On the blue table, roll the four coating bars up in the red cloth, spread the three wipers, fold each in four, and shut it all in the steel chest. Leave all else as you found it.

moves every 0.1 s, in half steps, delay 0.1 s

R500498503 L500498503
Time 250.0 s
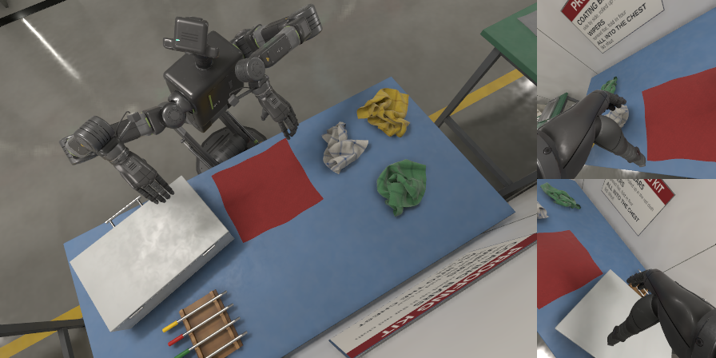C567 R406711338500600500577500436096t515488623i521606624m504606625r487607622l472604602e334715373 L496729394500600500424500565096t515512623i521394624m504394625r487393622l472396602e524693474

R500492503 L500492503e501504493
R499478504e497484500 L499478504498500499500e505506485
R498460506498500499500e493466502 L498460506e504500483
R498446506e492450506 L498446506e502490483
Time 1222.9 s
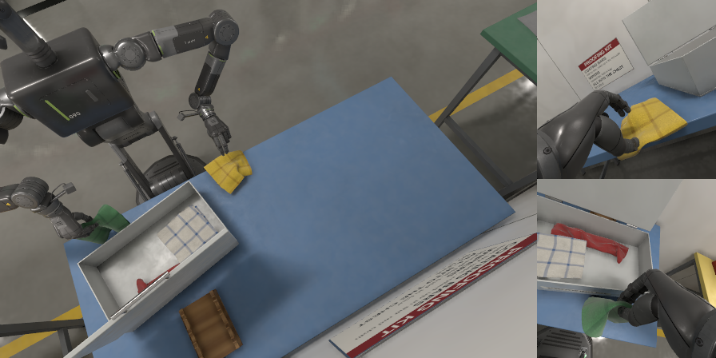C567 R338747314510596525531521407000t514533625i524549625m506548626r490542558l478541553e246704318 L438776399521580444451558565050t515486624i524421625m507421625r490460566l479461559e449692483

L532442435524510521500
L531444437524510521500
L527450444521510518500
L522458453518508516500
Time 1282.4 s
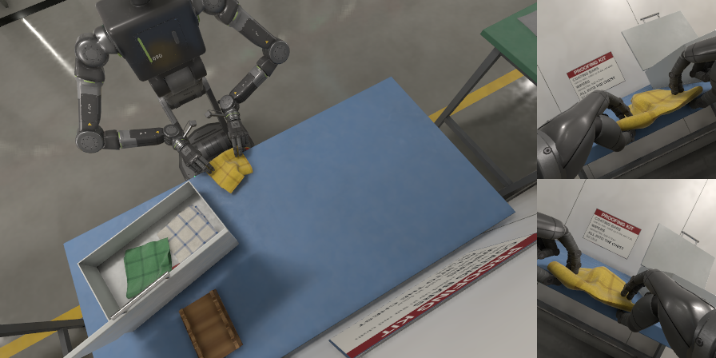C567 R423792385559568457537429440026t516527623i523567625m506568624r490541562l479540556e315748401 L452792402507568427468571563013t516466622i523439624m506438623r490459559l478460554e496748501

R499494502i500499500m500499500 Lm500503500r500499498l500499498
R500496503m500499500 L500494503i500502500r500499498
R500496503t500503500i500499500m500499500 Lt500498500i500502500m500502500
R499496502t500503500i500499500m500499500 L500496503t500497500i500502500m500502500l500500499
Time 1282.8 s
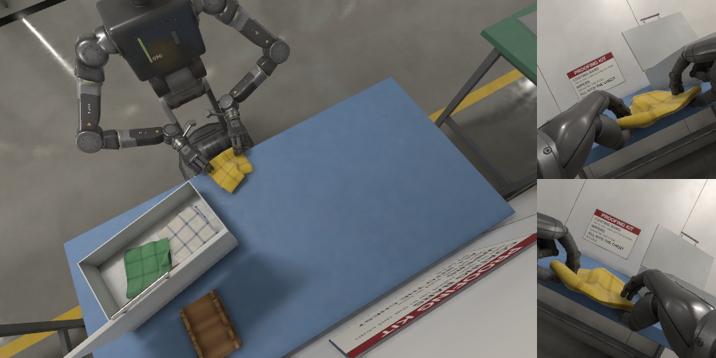C567 R423791386559568457537429440022t516529623i523566625m506567624r490541562l479540556e314748401 L451791403507568427468571563007t516463622i523441624m506441623r490457556l478459552e496748501

R499498502t500503500i500499500m500499500 Lt500497500i500502500m500502500
R499498502t500503500i500498500m500498500 L499496502t500497500i500503500m500502500
R499498502 Lt500496499m500503499
R499498502t500503500i500498500m500498500 L499498502i499504499m500504499
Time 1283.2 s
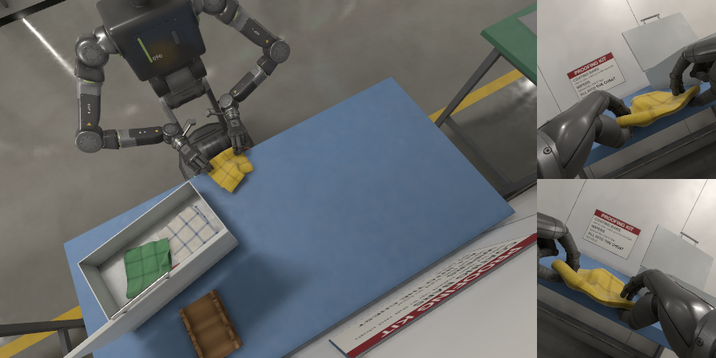C567 R423791386559568457537429440018t516532623i523564625m506565624r490541562l479540556e314748401 L451790403507568427468571563005t516462622i524443624m506442624r490457556l478459551e496748501

R497498503t500503499i500498500m500498500 L500498503t500496499
Rt500503499 L499498504
R499498502t500503499i500498500m500498500r500500499l500501499 Lt500495499
Rt500503500i500498500m500498500r500500498l500501498 L499498502i500504499m500503499
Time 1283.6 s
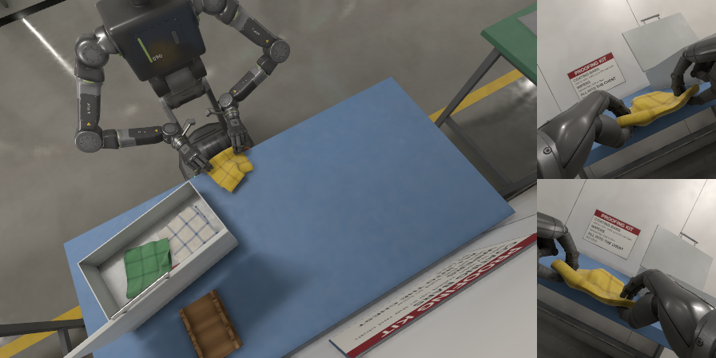C567 R422790386559568457537429440013t516535623i523562625m506563624r490541562l478540556e314748401 L451790404507568427468571563004t516462623i523443624m506443624r490457556l478459551e497748502

Rt500504499i500498499m500498499r500500497 Lm500504499
Rt500505499i500497499m500497499l500501498 Lt501495498
R500498500t500502500i500498500m500498500r499501498l500501498 Lt501494498i499504499
Rt499500500i500500501m500500501 Lm500504498
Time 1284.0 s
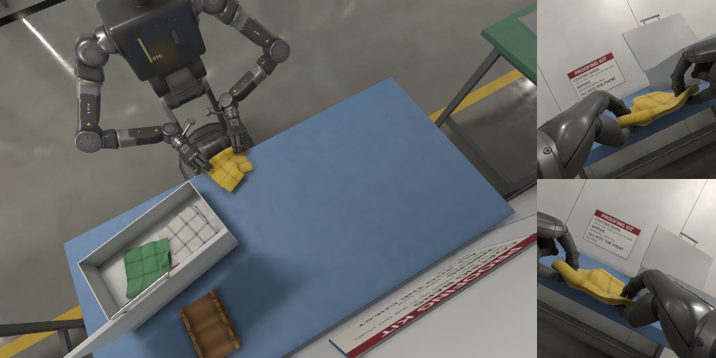C567 R422790387559568457537429440007t516538623i523559624m506560624r490542559l478541553e314748402 L451790404507568427468571563003t516462623i523444625m506443624r490457556l478459551e497748502

Rt500501500m500500501l501499500
Ri500499500m500499500r500500501l501499501 Li499505499
hold
Rt500502500
Ri500499500m500499500 Lt500493498m499504499
Rl500500501
Rt500503500i500499500m500498500r500500501 L500500500
Ri500498500 Lm500505498
Rt500503499
Rt500504499i500498500m500498500
Lt501492498
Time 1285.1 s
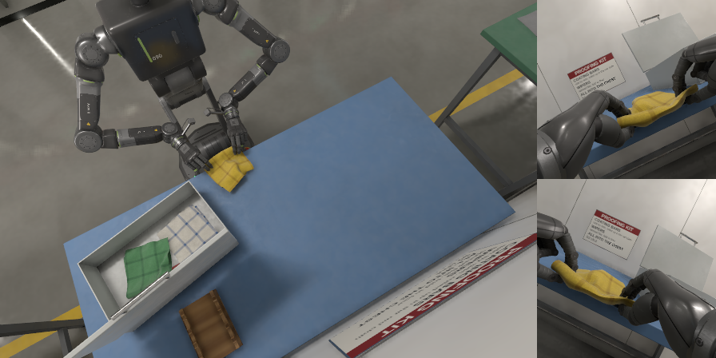C567 R422790387559568457537429440004t516538623i523556625m506558624r490542560l478541555e313748402 L451790404507568427468571563003t515463623i523444625m506444625r490457556l478459551e496748502

Ri500498499r500499501l501499501
Rt500505499m500498499 Li499505498
hold
Rr500500501
hold
R504494495i499498500 L503494497502500501500
R506482490503500503500e503490487 L505482491503500503500
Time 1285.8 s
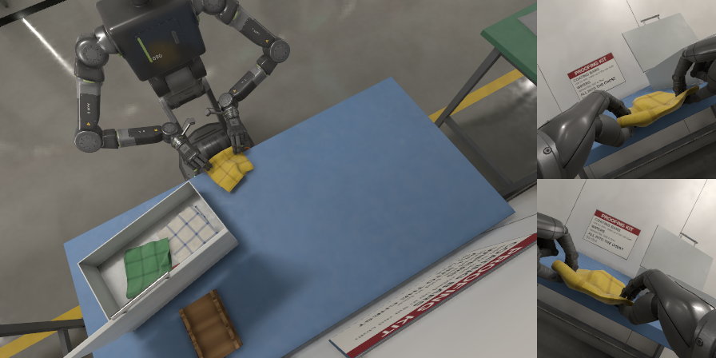C567 R422790387559568457537430440003t516538624i523555624m506556624r490541562l479540556e313748401 L451790404507568427467571563003t516462623i523444625m506444625r490457556l478459551e497748502

R507470485507500504500e501484480 L509472484507500504500
R510466482507500504500t500506498i500498500m500498500e500482479 L510468482507500504500
R509468487507500504500t500507498i500497499e502484483 L510468482507500504500
R507466485506500505500t500508498i500496499m500497499r500501498l500501499 L510468485507500504500
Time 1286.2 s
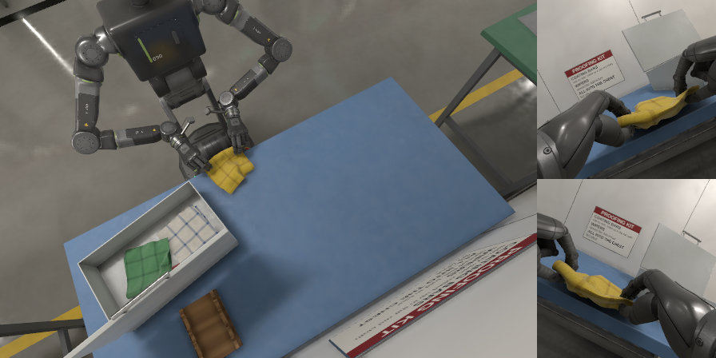C567 R424784384557572460539434436002t516539624i523555625m506556625r490541562l479540556e314744398 L453784401505572430466567566003t516462623i523444625m506444625r490457556l478459551e499745500

R507466485506500505500t501509497i499495498m500496498r500500497l500501498 L510466485507500504500
R507466485507500504500t501510496m499495498r500500497 L510466485507500504500
R509462484509500505500r500501497l500501498 L509464484509500505500
R510458482510502506500l500501498 L511460481510498506500e518474479
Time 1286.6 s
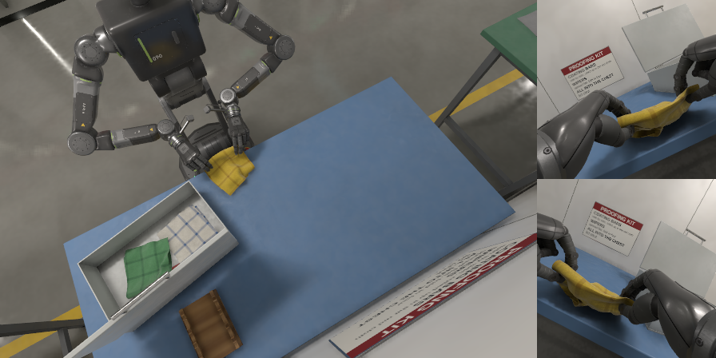C567 R425777381555576464541439433001t515539624i523555625m506555624r490541559l478541553e314741394 L455777398503576435464562570003t516462623i523444625m506444625r490457556l478459551e502741498

R511456481512502508500r500501498l500501498 L511456481513498506500
R511456478513500509500 L513454479515500507500
R511454478513500509500r499501499 L513456482515500507500
R511454481513502509500e515466468 L513454482513498506500
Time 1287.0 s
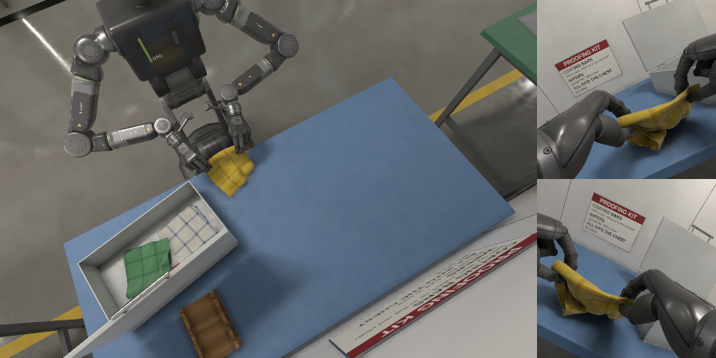C567 R428769376550582471544447427001t515539624i523555625m506555624r490543557l478542551e316735389 L457769394499582443460552575003t516462623i523444625m506444625r490457556l478459551e506735493

R510452482515502507500r500501499e517464468 L511452481513498506500
R511454481515502507500e516464469 L511452478513500509500
R510452479512500508500 L511452481513500509500t501492497
R511448481512500508500 L511450481513498506500
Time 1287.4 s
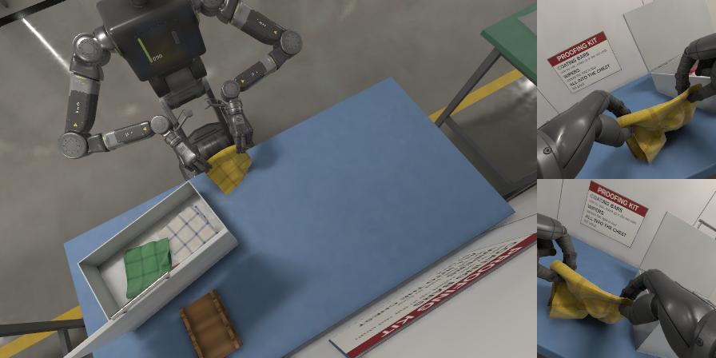C567 R430760373545587479546457422001t515539624i523555625m506555624r490543556l478542551e319728382 L459760390495587451457543580003t516462623i523445625m506444625r490457556l478459551e509728488

R510448479513502509500 L510448482515498507500e513458466
R511442481518502510500 L511442481518498510500
R511438481519502511500 L513436482519498511500
R511434481519502511500t501512496i499494498e525446471 L511434481519500511500
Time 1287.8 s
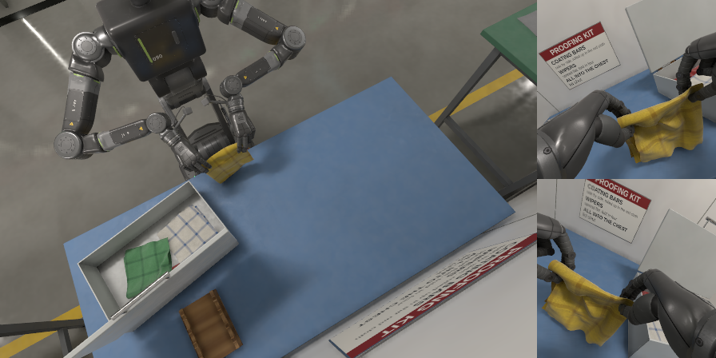C567 R432749369539592489548470417001t515539624i523555625m506555624r490543556l478542551e324720377 L462749386490592461454530583003t515463623i523445625m506445624r490457556l478459551e512720481

R510432482519502511500t501511497i499495499 L510434482521500510500
R509432484519502511500 L509432484521498510500
R507436485519500511500i499495498 L509436487518498510500
R505440488516500509500i499494498 L508438488515500510500
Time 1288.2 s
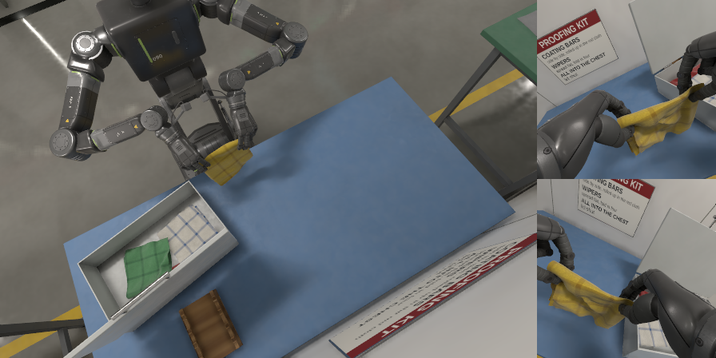C567 R434736365531595501549485414001t515539624i523555625m506555624r490543556l478542551e330710372 L464736382483595474451515586003t515463623i523445625m506445624r490457556l478459551e512710474

R505442491513500506500m500495498 L505442491512500508500e501458477
R505442494510500506500 L505442494510500506500
R504444493510500506500 L505446494512500505500
R504444493510500506500t501512496 L504444493512500508500
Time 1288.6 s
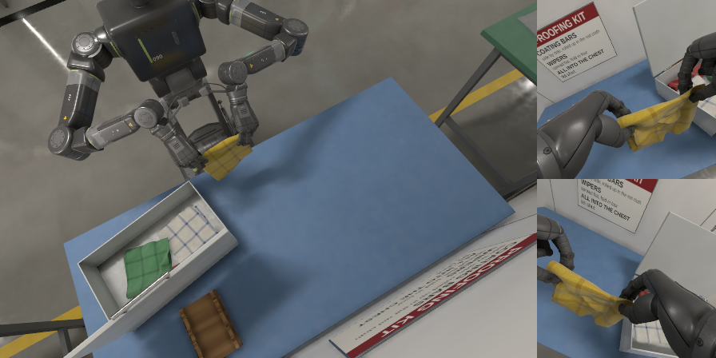C567 R435724363526596509549495413001t515539624i523554625m506555624r490543556l478542551e334703370 L465725381478596482451505587003t515463623i523445625m506445624r490457556l478459551e512702470

R502456494509500505500e518470494 L502454494509500505500
R501474498e508478497 L501474498
R499492502502500501500
hold
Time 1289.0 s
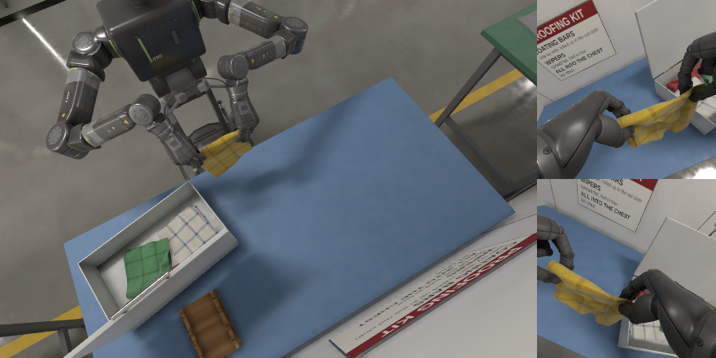C567 R435719363524596514549500413001t515539624i523554625m506555624r490543556l478542551e336699370 L465719380476596486451500587003t515463623i523445625m506445624r490457556l478459551e511699467

R499498502
hold
hold
R497498503 L500498503
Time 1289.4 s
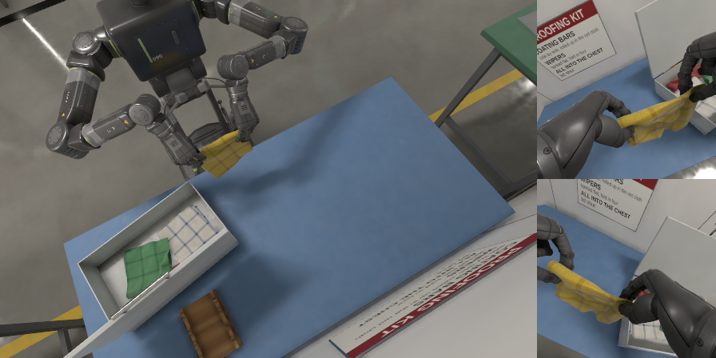C567 R435719363524596514549500413001t515539624i523554625m506555624r490543556l478542551e336699370 L465719380476596486451501587003t515463623i523445625m506445624r490457556l478459551e511699467

R498496506 L499498504
hold
hold
R499498502
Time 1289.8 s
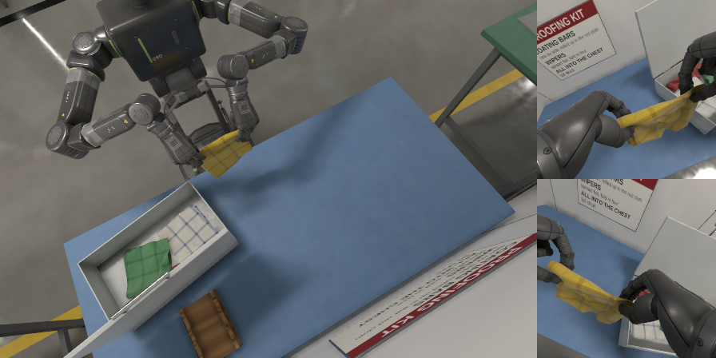C567 R435718363524596514549500413001t515539624i523554625m506555624r490543556l478542551e336698369 L465719380476596486451501587003t515463623i523445625m506445624r490457556l478459551e512699467

hold
hold
hold
hold
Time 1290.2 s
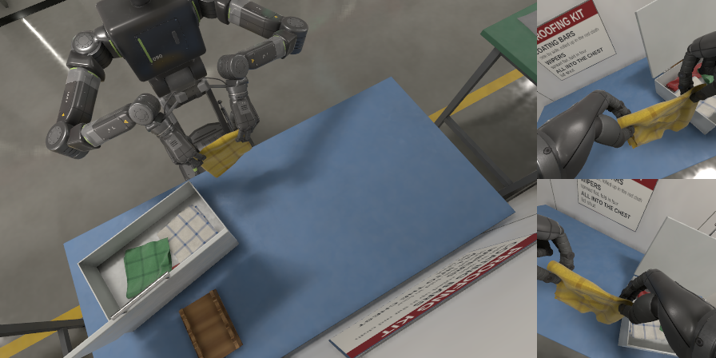C567 R435718363524596514549500413001t515539624i523554625m506555624r490543556l478542551e336698370 L465719380476596486451501587003t515463623i523445625m506445624r490457556l478459551e512699467

hold
hold
B501497500
B503489500
